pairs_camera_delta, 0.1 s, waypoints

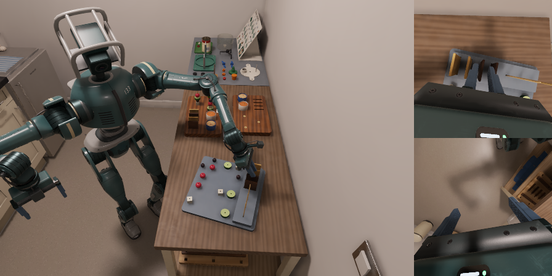R -549 225 880, -1 72 70, 72 -48 50, 110. L 204 149 1138, 47 73 50, -30 66 -68, 22. Base. Camera 1011, 0 -72 -70

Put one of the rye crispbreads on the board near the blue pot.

R: position x=+0 y=+0 z=+0 | L: position x=+1 y=+6 z=+7 rotation rx=-0.1 ry=+0.1 rz=+0.0 | base forward=+1 left=+0 turn_left=+0.0
